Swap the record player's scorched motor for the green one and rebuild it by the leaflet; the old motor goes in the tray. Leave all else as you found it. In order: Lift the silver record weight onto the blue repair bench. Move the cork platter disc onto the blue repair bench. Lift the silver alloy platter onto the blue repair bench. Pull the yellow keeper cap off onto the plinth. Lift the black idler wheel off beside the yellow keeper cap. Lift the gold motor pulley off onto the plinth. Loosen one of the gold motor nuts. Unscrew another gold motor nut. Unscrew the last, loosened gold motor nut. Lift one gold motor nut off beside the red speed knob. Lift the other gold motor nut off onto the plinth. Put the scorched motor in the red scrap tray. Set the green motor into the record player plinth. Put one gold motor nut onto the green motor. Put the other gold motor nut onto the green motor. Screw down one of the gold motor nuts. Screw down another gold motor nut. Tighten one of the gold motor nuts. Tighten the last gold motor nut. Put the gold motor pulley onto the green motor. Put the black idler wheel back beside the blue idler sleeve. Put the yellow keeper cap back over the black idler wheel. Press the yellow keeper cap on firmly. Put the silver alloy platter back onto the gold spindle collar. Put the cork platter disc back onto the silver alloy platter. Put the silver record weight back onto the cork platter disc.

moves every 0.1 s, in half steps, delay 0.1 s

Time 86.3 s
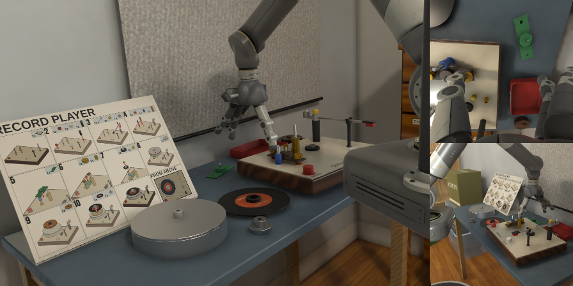C514 R522576546499600502439498579152t500410677i530623659m500590678r470625657e575456479

Rt500503501
Rt500503501
hold
Rt500503501
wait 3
R509512518
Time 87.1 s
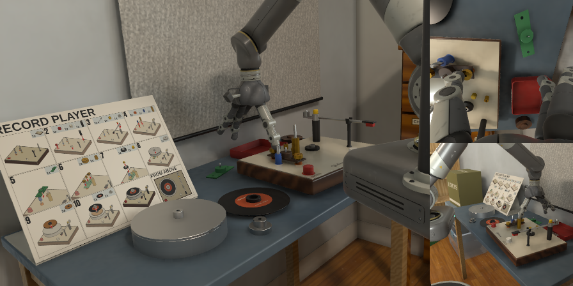C514 R523576547499600501440498580152t500408676i530623659m500590678r470625657e575456479

R511510534t500503502
R497506539t500504502
R477504530
R467502503t500508503
R472504477t500508504
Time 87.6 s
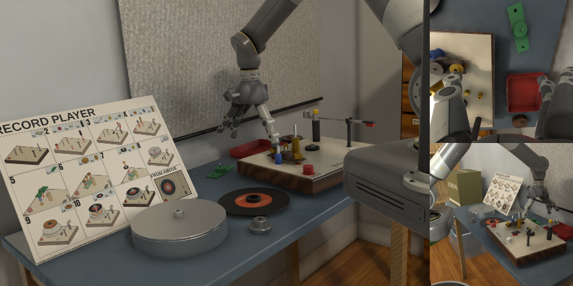C514 R521576553499600502440498580152t500404674i530623659m500590678r470625657e573459482

R491506459t500508504
R512510453
R527514471
R534516495
R526514528t500503501
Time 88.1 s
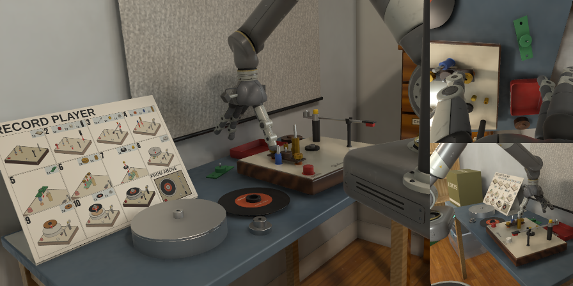C514 R523576545499600502440498580152t500408676i530623659m500590678r470625657e575455478

R512508549
R486502550
R468500535t500511505
R463502504t500512505
R473504475t500512505
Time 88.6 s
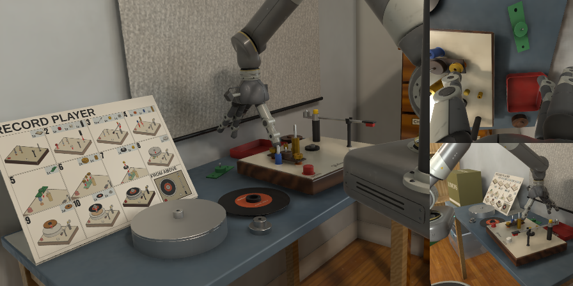C514 R521576554499600502439497579152t500404674i530623659m500590678r470625657e573459482

R491506459
R512512455t500509503
R527516471
R534518495t500504501
R525516524t500501501
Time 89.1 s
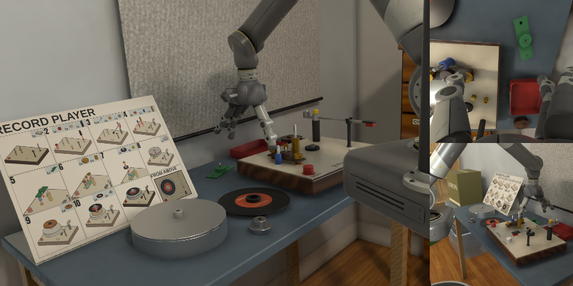C514 R523576545499600502439498579152t500412677i530623659m500590678r470625657e575455478

R511510548t500501501
R487506548
R469504534
R465502503
R468502478t500512506
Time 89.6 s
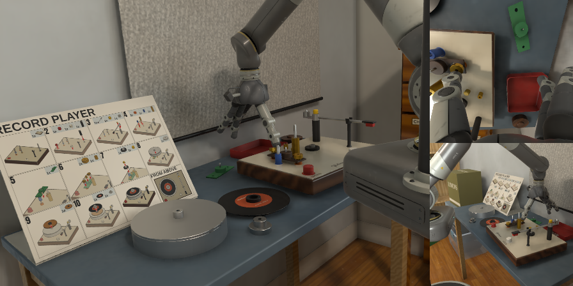C514 R522576553499600502439498579152t500400672i530623659m500590678r470625657e573459482

R485504459t500514506
R512510455t500511505
R524514481
R525516507t500505502
R518514515t500504502
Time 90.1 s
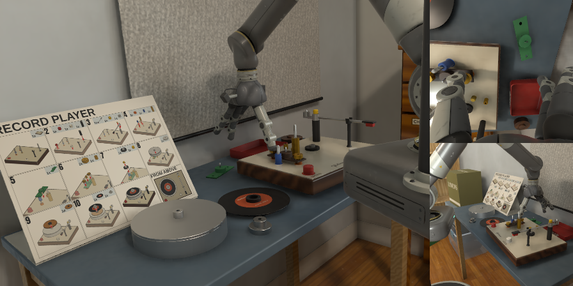C514 R521576546499600502440497580152t500410677i530623659m500590678r470625657e574456478

R513514511t500505502
Rt500506502
hold
hold
hold
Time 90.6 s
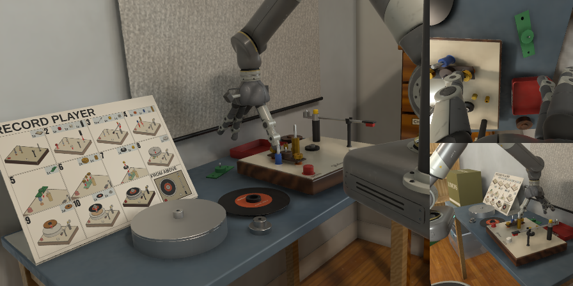C514 R523576547499600501440498580152t500407676i530623659m500590678r470625657e575456479

R502510505
hold
hold
R502494505
R503478503t500508504
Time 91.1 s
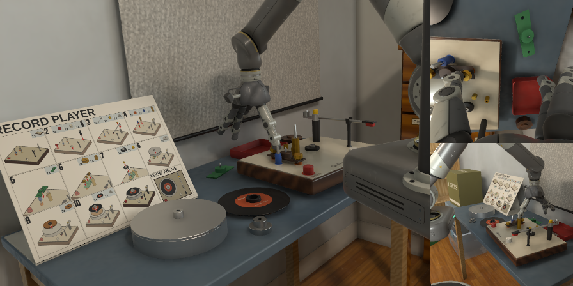C514 R523576547499600502440498580152t500408676i530623659m500590678r470625657e575456478

R509460493
R519452477t500501501
R537470456t500496498
R551496440t500494497
R552510438
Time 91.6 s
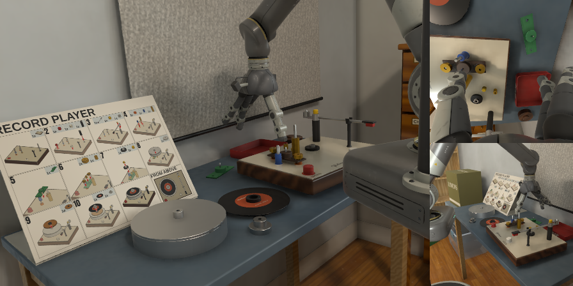C514 R531568538497600505439494579152t500410677i530623659m500590678r470625657e582447467

R543514445
R527522467
R511528487
R503520499
hold
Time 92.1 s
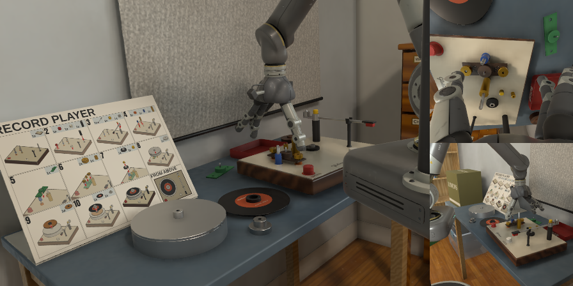C514 R537574530497600504439495579152t500408676i530623659m500590678r470625657e584444463

hold
R500500500
hold
hold
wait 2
R499520497
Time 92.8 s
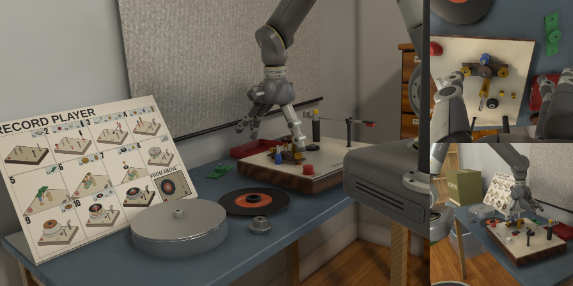C514 R537574530497600504439495579152t500408676i530623659m500590678r470625657e584445463

R501534498
R506524513
R509514529
R496508535
R477504528t500505503
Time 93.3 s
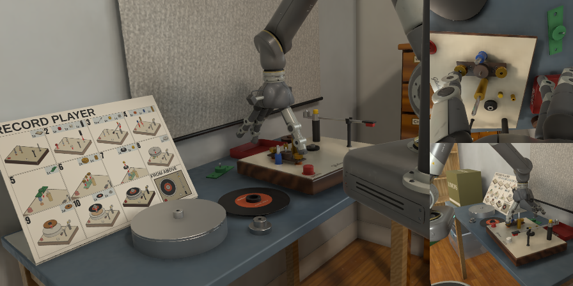C514 R537577534498600502440498580152t500402673i530623659m500590678r470625657e582448469

R467502503t500508504
R472502477t500509505
R494504458t500510505
R514510454t500509504
R529514472t500507503
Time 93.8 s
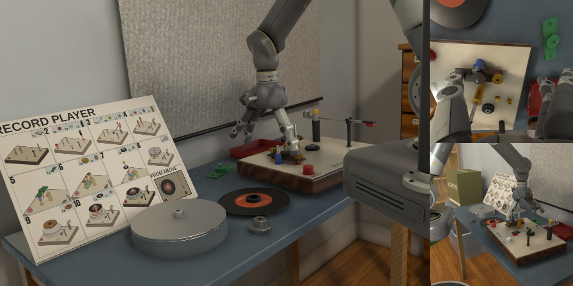C514 R533576529499600503439497579152t500408676i530623659m500590678r470625657e582446465

R534516495t500506502
R526510528
R510504550
R486498550
R466498535505498504500t500513505
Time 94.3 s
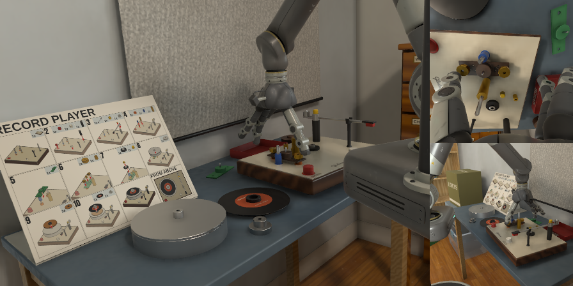C514 R538577534498600502439497580152t500402673i530623659m500590678r470625657e583447468

R461502503t500513506
R473504475t500511505
R493508455t500509504
R513514452
R530516470t500503501
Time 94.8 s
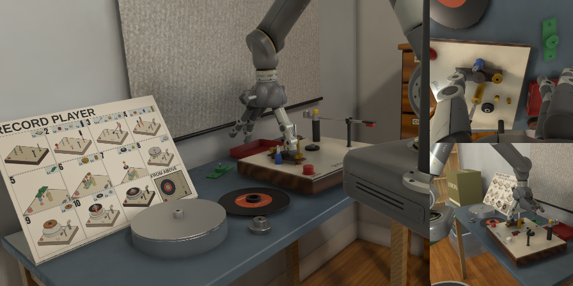C514 R533576529499600502438498579152t500413678i530623659m500590678r470625657e581446466

R536518496t500501500
R527516525t500500499
R512512544t500500501
R488508547t500502501
R473504533t500505502
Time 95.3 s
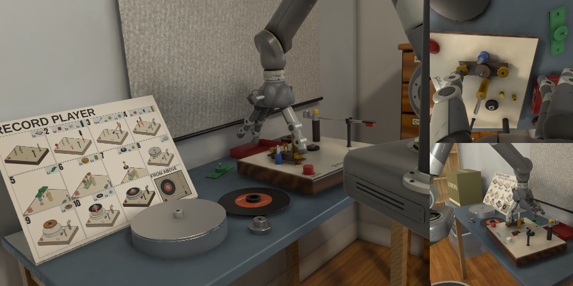C514 R536577535499600501439498580152t500404675i530623659m500590678r470625657e582448469

R469502504
R475504476t500508503
R492506457t500507503
R512510453
R529514472
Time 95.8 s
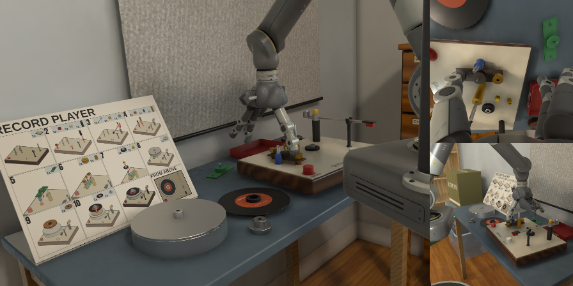C514 R534576528499600502439497579152t500410677i530623659m500590678r470625657e581446465

R536516496t500502502
R525514524t500502501
R509508546t500504502
R487500548
R468498535t500511505
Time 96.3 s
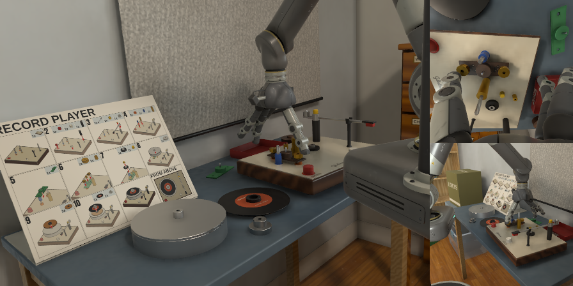C514 R537577534498600502439498579152t500402673i530623659m500590678r470625657e583447468

R463500504t500512505
R473504475t500511505
R493508455t500509504
R513512452
R530516470t500503501
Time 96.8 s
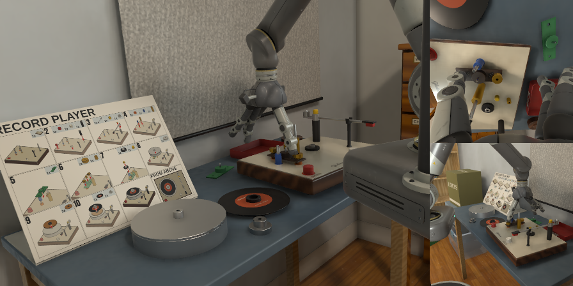C514 R533576529499600502439498579152t500412678i530623659m500590678r470625657e581446465

R537518496t500501500
R529516527t500501500
R511510546t500502501
R488506547
R470502532
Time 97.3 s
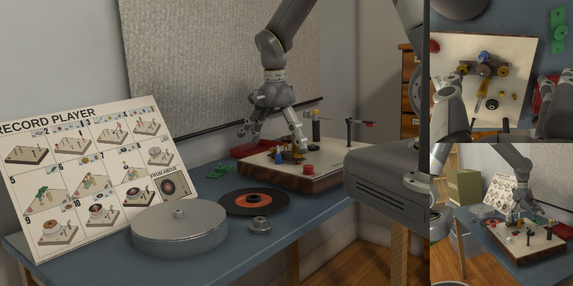C514 R537576534499600501439498579152t500404674i530623659m500590678r470625657e582448468

R467502503t500509504
R475504476t500509504
R492506457
R512512453
R529514472t500505502
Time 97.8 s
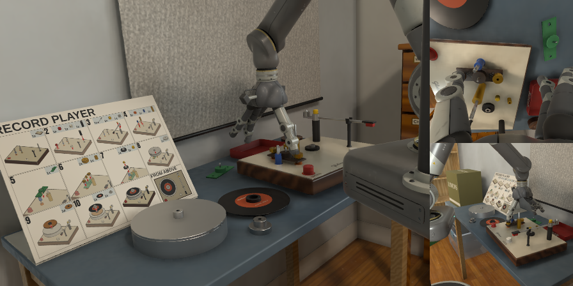C514 R533576529499600502439497579152t500410677i530623659m500590678r470625657e581446465

R535516497
R527512526t500503501
R511510546
R486504546
R469502534
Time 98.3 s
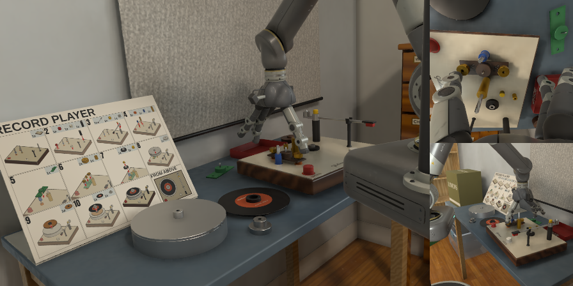C514 R536576535498600502439498579152t500404674i530623659m500590678r470625657e582447468

R465502503t500510505
R473504475
R492506457t500508504
R512512455
R524516479
